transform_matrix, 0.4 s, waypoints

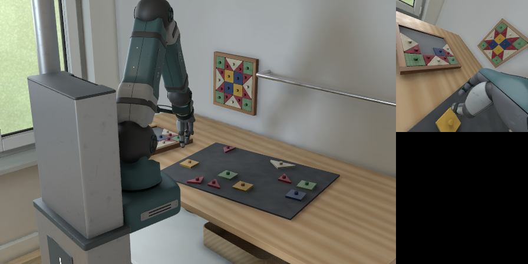R 475 310 78, -3 3 -100, 85 52 -1, 12, tips 15 28 124, 15 66 125, 6 44 74. Base. Camera -555 -965 710, 61 71 -34, 76 -65 0
matrix: -0.519 0.854 -0.033 0.475 0.853 0.520 0.032 0.310 0.044 -0.012 -0.999 0.078; gripper: 0.012; thumb: 0.015 0.028 0.124; index: 0.015 0.066 0.125; middle: 0.006 0.044 0.074
base: 0.000 0.000 0.000

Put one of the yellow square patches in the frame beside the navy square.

matrix: -0.527 0.850 0.001 0.466 0.850 0.527 0.000 0.272 0.000 0.001 -1.000 0.067
